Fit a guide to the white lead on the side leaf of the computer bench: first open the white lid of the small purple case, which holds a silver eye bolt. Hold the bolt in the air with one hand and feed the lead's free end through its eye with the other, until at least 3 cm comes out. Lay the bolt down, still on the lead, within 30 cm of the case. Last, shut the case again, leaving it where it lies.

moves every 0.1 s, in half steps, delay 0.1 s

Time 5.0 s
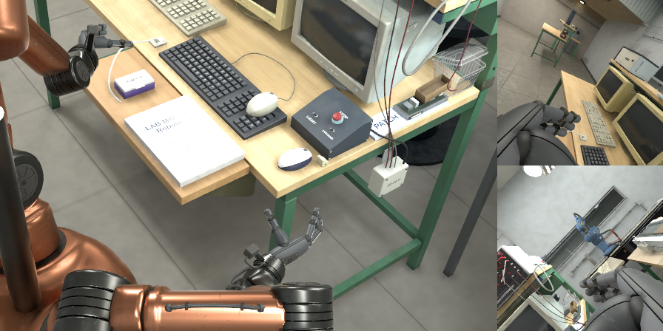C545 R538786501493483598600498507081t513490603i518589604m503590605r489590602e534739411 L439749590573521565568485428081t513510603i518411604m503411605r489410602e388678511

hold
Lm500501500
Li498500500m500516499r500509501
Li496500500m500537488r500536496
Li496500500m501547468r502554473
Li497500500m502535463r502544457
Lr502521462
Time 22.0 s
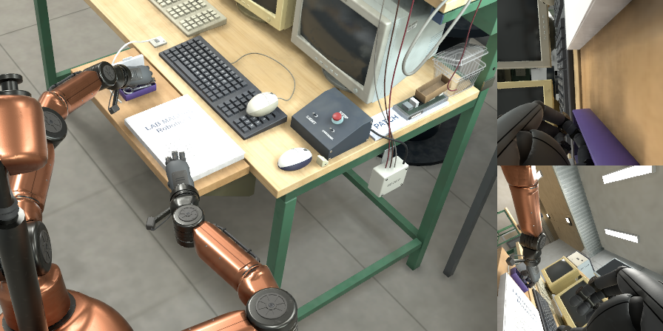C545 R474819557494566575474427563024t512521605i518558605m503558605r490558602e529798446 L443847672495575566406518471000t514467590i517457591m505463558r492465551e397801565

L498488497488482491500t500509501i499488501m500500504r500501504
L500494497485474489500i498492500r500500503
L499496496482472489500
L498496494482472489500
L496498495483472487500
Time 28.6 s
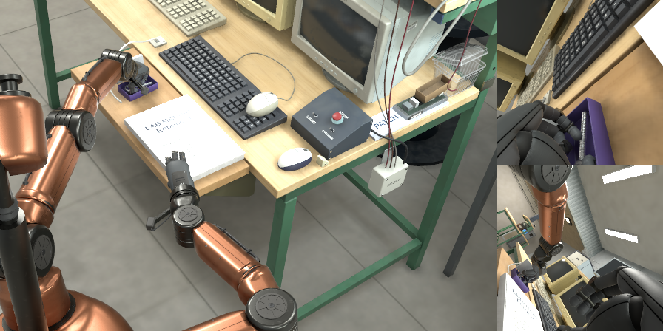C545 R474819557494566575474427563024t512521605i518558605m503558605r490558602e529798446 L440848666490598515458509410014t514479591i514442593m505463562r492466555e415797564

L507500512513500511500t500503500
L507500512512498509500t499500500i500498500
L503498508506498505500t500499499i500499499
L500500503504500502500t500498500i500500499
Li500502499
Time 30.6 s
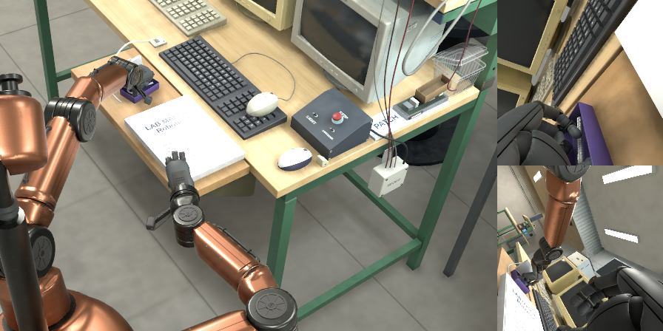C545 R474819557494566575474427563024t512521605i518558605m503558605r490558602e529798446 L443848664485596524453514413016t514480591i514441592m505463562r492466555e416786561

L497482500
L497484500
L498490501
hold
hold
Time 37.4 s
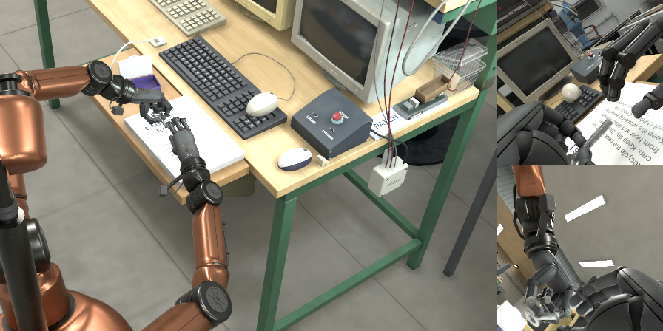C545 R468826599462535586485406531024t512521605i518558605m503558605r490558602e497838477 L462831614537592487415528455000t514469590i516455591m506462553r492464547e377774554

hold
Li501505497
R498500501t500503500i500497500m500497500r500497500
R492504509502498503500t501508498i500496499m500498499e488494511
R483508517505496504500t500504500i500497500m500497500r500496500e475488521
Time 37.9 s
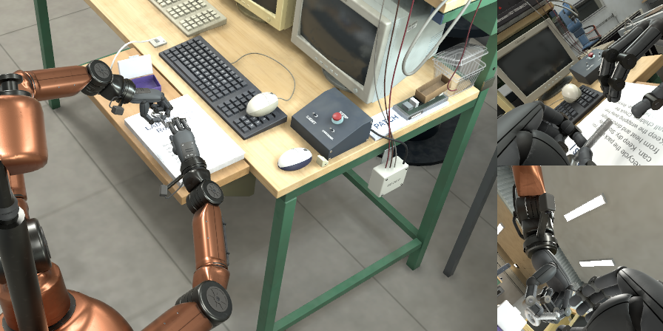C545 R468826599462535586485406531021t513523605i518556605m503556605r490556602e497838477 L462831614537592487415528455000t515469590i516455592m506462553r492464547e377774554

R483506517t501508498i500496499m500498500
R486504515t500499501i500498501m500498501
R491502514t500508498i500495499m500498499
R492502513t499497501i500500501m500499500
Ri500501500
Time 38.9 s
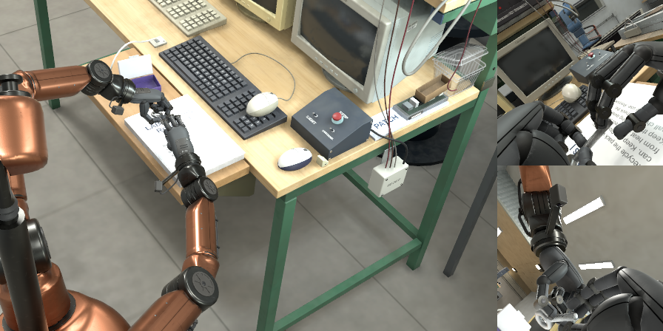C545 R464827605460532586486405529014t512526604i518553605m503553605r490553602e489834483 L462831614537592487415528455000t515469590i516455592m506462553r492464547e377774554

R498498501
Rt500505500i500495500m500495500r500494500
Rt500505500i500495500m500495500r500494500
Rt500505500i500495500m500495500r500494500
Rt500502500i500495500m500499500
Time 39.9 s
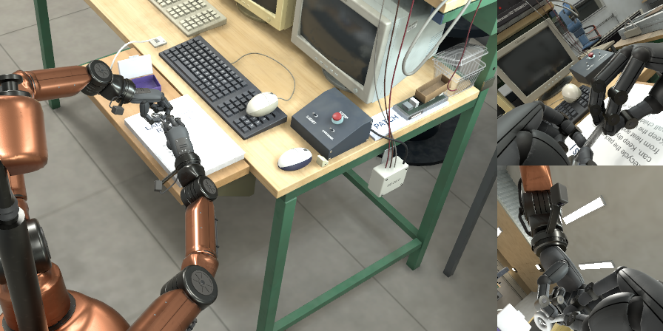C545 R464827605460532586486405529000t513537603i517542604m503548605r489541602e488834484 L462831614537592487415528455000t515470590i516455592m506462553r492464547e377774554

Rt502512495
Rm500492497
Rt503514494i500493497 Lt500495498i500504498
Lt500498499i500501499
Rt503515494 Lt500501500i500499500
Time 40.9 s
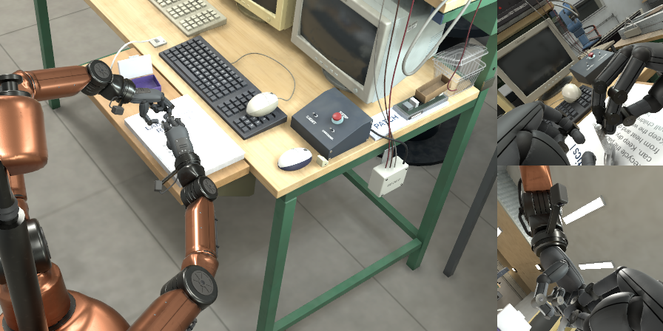C545 R464827605460532586486405529000t511541602i517541604m503544604r489540602e488834484 L462831614537592487415528455007t515475591i515448592m506463555r492465549e377774554

Rt504512494i499492496m501496498 Lm500500505
Rt504513494i499491496m501495498 Lm500500504r500500503
Lm500500504r500500502
hold
hold
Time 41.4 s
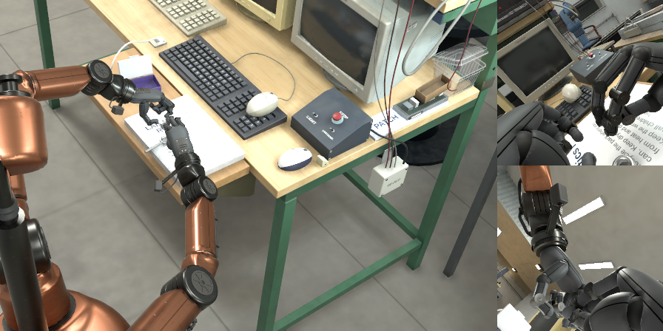C545 R464827605460532586486405529000t511542601i519540604m503545605r489542602e488834484 L462831614537592487415528455009t515476591i515446592m506463562r492466555e377774554

R512492486496502498500t503509496i498494498m500495498
R523484473491504494500t503502499i499499499m500500499r500504501 L500500500503502500500t500501500i500499500
R525482467488504494500t501488501i500511501m500508500r500508500 L500504493506514505500
R522482466488504494500t501478502i501514501m500514501r500517501 L498510487509524508500
R524484468488504494500t501478503i501516502r500513500 L497514485510530510500
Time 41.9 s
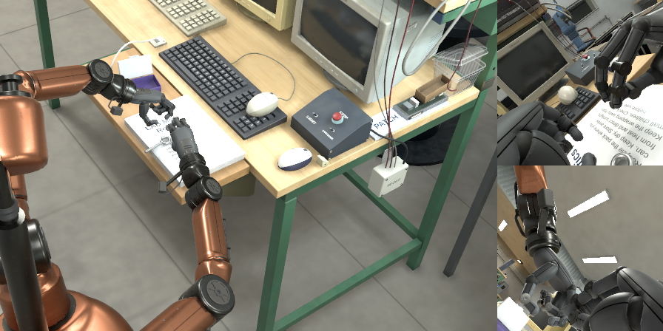C545 R468825599464540584483408536000t511538602i519545604m503549605r489548602e498834478 L462831613534593488412527462010t515476590i515445592m506463562r492466555e377774554

R524484468487502492500i500511501 L498512484512530509500
R524482468487502492500m500503500r500503499 L498512484513530511500
R523484471488504494500t500498500i499502500 L495512484511530512500
R516490481t501500500r500501500 L495512484511530512500
L498512484512530509500
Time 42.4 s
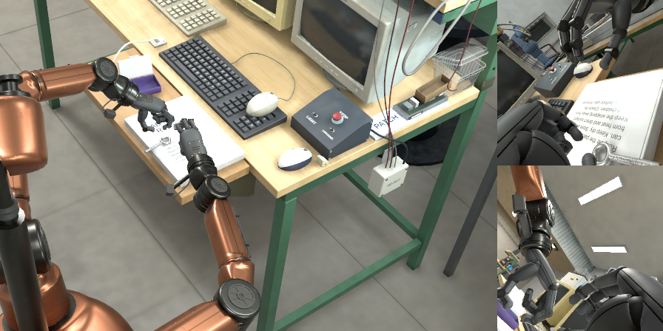C545 R474821591469551580480414547027t512519604i519559606m503559606r489559602e512825470 L461835609522597490403521491010t515476590i515445592m506463562r492466555e380777556

L498512484512530509500
L497512485511530512500
L497512485511530512500
L497512485510526510500
L497506490506516505500
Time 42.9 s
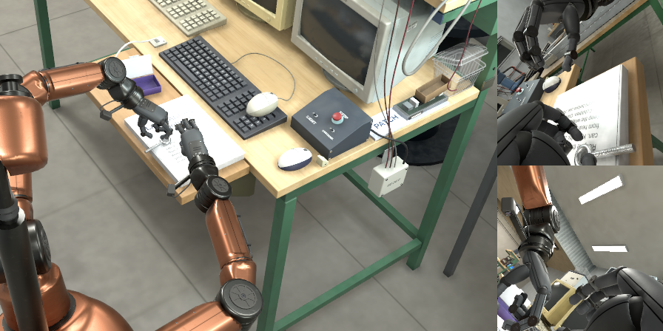C545 R475821591469551580480414547027t512519604i518559606m503559606r489560602e513824469 L459839605511599497403511521010t515476590i515445592m506463562r492466555e384778558

hold
L499500498
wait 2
Rt500497501i499504501m500496498r500499500
Rt500488502i498514501m501485488r501489494
Rt500478501i496524500m501480474r502476479
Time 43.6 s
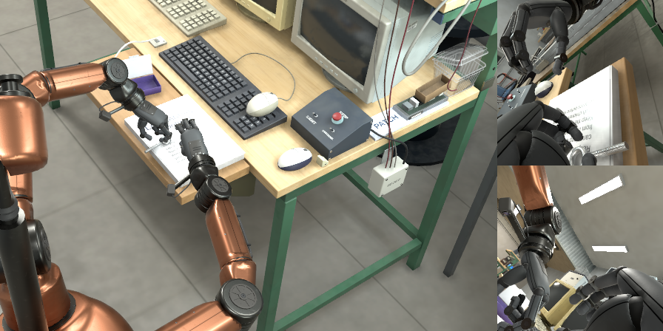C545 R475821591469551580480414547029t512518605i518561606m503557604r489559602e513824469 L459840604509600498404509525010t515476590i515445592m506463562r492466555e384778558

Rt500475498i495524497m502484466r502477465
Rt500481497i496516497m501492474r502487463
Rm501498483r501496477
Rr500500489
Rm500500496r500500495
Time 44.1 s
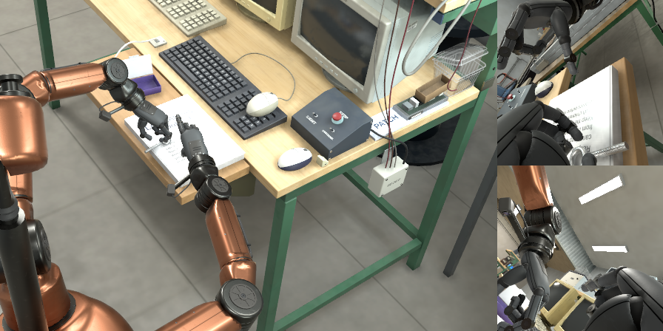C545 R475821591469551580480414547060t512490603i513588604m505537565r492533559e513824469 L459840604509600498404509525010t515476590i515445592m506463562r492466555e384778558

Rt500505501i500492501 L500500500
Rt500511501i500483501 L499510498
Rt500515501 L497520500
Rt500512500i500487500 L497522500
Rt500511500i500487500 L500516500
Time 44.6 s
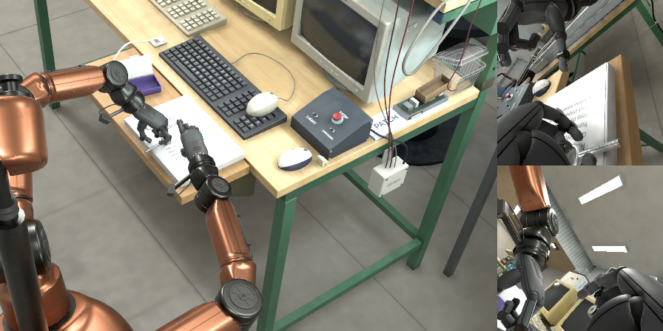C545 R475821591469551580480414547040t512502605i513573605m505537563r492533555e513824469 L459843604509600498404509525010t515476590i515445592m506463562r492466555e384779558

Rt500512500i500487500 L500512500
Rt500512500i500490500 L500512500
Rt500510500i500496500 L499508498
Rt500502500i500499500
Rt501503499i501493499m500500499r500500499 Lt500500501
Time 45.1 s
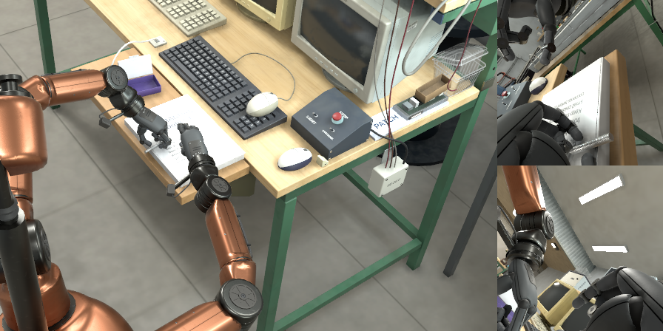C545 R475821591469551580479414547017t513518605i513559605m505537563r492533555e513824469 L459845604509600498404509525010t515476590i515445592m506463562r492466555e384781559

Rt500503500i500498500r500501500
Rt500507499i500495499
Rt500503500i500502500r500500501 Lt500496501i500505500
Rt500506499i500494499r500500499
Rt500499501i500502501r500499500 Lt500496500i500505500
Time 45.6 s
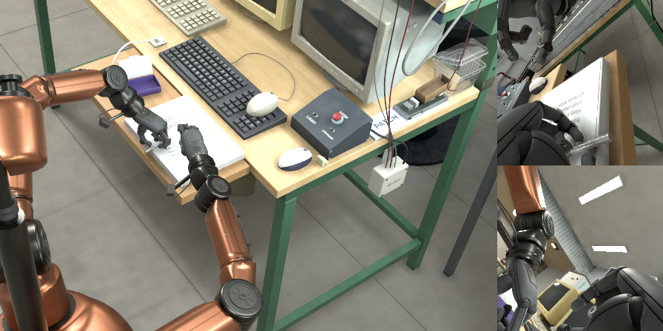C545 R475821591469551580479414547011t513523604i513555605m505537562r492534556e513824469 L459845604509600498404509525007t514474590i515447592m506463562r492466555e384781559

R500500500 Li501505500
Li501505500
Rt500499500 Li500501500
Lt500500499i500502498
Lt501495497i501507496m500500498r500500498
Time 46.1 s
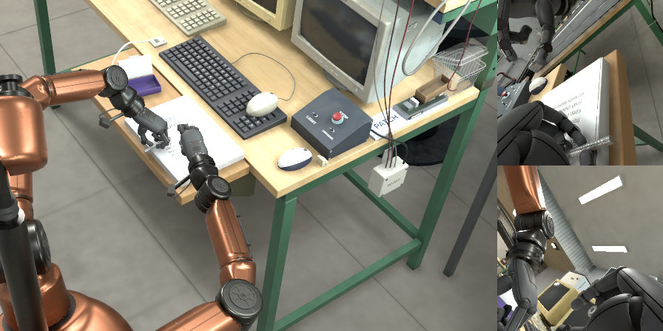C545 R475821591469551580480414547012t513522605i513556605m505537562r492533555e513824469 L459846604509600498404509525002t514472590i515452592m506463562r492466555e384781559

Lt502490494i503512492m500500497
Lt502489494r500500497
Lt501488495i502511494m500500497
Lr500500498
Lm500500497r500500498
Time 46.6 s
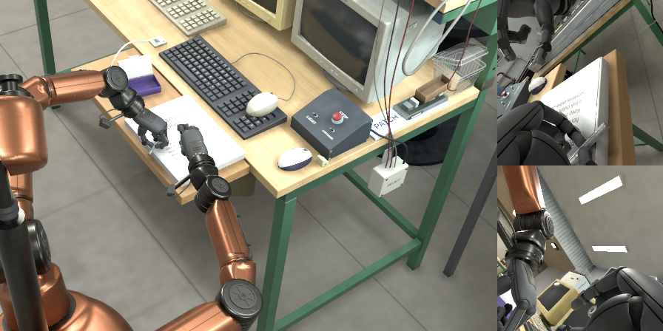C545 R475821591469551580480414547012t513522605i513556605m505537562r492533555e513824469 L459846604509600498404509525000t515469589i516455591m506463559r492466552e384781559

Li502512493r500500498
Lm500500497r500500498
L500498500
R498504504 L500492500t501488494m500500498r500499498
R494508509 L501486502
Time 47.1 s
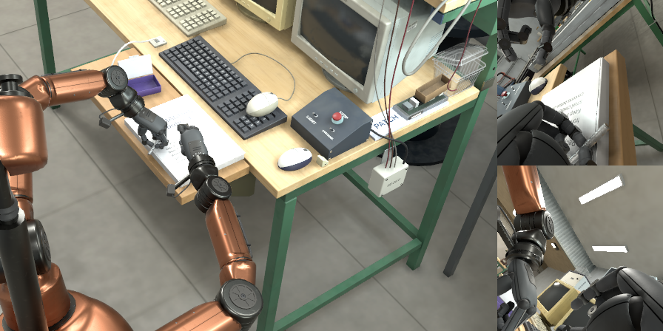C545 R475822591469551580480414547012t513522605i513556605m505537562r492533555e513824469 L459846604509600498404509525000t515469589i516455591m506463555r492466550e384781559

R494508512 L501482504497496500500m500499498r500499498
R495508511 L503482508493490500500
R495510511 L504486512486482498500
R495510511 L506490515482476496500
R495508511 L506492515480472497500i502512491r500499499
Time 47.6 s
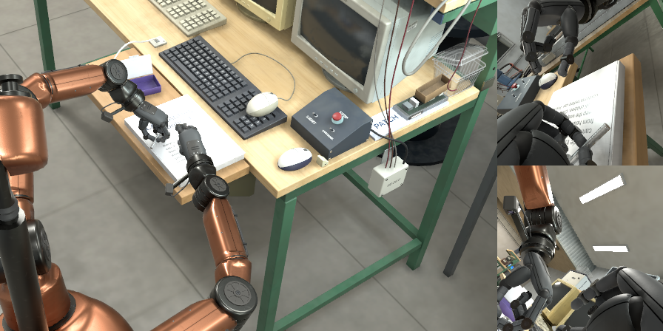C545 R473824594469551580479414547012t513522605i513556605m505537562r492533555e510825471 L460842606511599491402512515000t515469589i516455592m506462553r492465547e385780559

R495508511 L508492514480472497500
R495510511 L506492515481472494500
R494510512 L506494515481472494500
R495510511 L503494515480472497500
R495508511 L505492514480472497500
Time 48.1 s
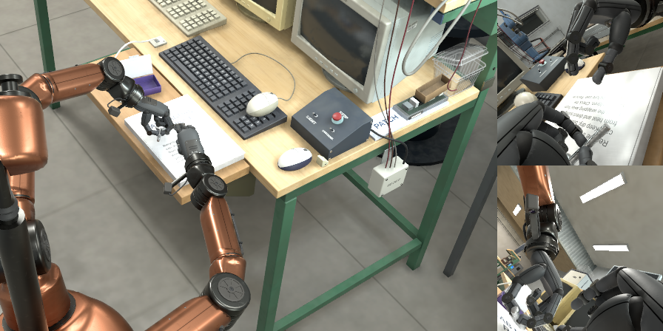C545 R472827597469551580479414547012t513522605i513556605m505537562r492533555e506827474 L462840610518595476402515486000t515469589i517455591m506462553r492464547e386782560

R495508511 L508490514479472495500
R494510512 L506492515482474496500
R494510512 L505496514485478496500
R495508511 L505498514489484498500
R497508510 L507504512494492499500
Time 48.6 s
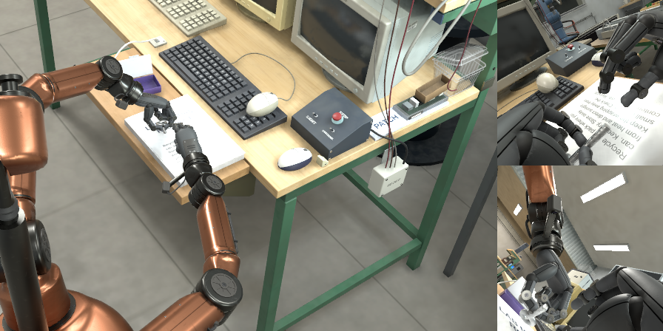C545 R471830601469551580479414547012t513522605i513556605m505537562r492533555e502828477 L464838614528590466409513461000t515469589i517455591m506462553r492464547e387782560

R495508511 L505508511
hold
R498500501 L501500502
hold
hold
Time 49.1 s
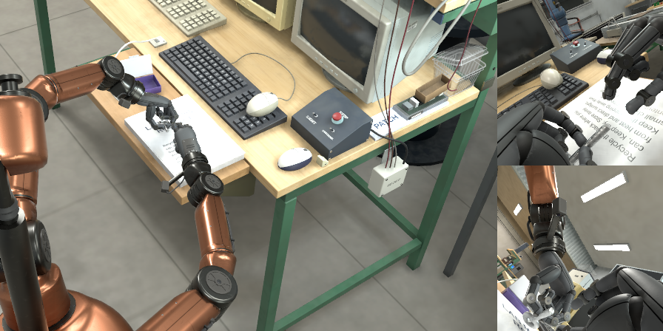C545 R470831603469551580479414547012t513522605i513556605m505537562r492533555e499828479 L465839616529589465410513459000t515469589i517455591m506462553r492464547e389784561

R492498506500504500500t500502500i499499500 L498498501490500497500
R485496513500506500500t500507499i500494499r500501499 L497496502480500493500
R482496516500508500500t500501500i500499500r500501500 L498496504475500493500
R483498515500508500500t500501500 L498496504478500494500
R484498512500506500500t500499500i500501500 L500496500486500495500
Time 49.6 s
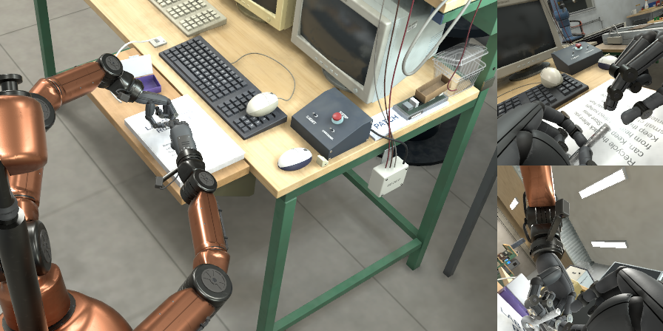C545 R468831605472551581481414548007t513525604i513553605m505537562r492534555e497829481 L465839616532583454410511457000t515469589i517455591m506462553r492464547e392789563

R487500512500506500500
R489504513 L500498500
R493504510500502500500
R497506510
R496506508
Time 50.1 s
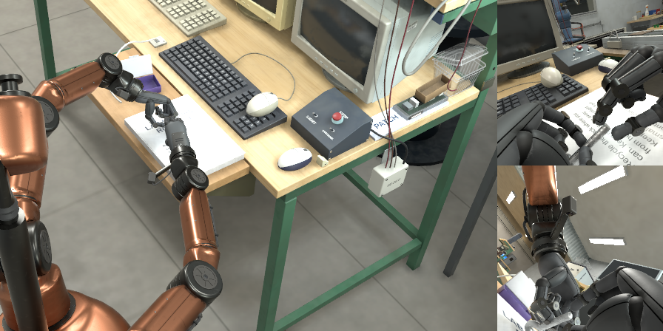C545 R465831609476551582483414548008t513525604i513554605m505537562r492534555e491830484 L465838616533580450410510457000t515469589i517455591m506462553r492464547e394792563

R498504504
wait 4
R500498500
hold
hold
hold
Rt500504500i500496500
hold
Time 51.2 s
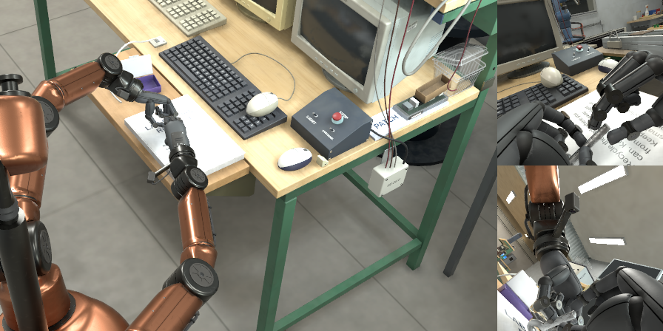C545 R464832610476551583484414548008t513525604i513554605m505537562r492534555e489830485 L465838616533580450410510457000t515469589i517455591m506462553r492464547e394792563

Rt500504500i500496500
Rt500504500i500496500
Rt500504500i500496500
Rt500504500i501495500
Rt500500499i500499500
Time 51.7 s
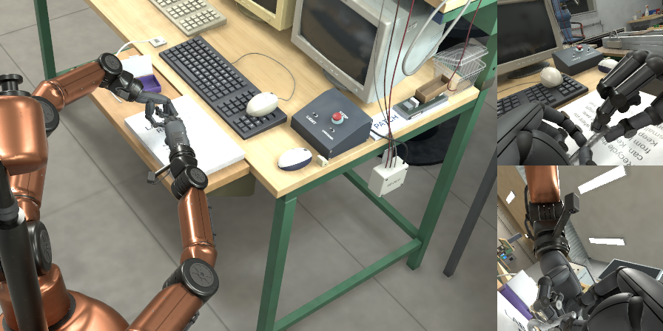C545 R464832610476551583484414548000t513530604i513549606m505537562r492534555e489830485 L465838616533580450410510457000t515469590i517455591m506462553r492464547e394792563

R500498500t500506498i501492497r500500499
Rt501513495i502486494m500500497r500500497
Rt502518493i503483492
hold
Rt502512496i501489496m500500497r500500498
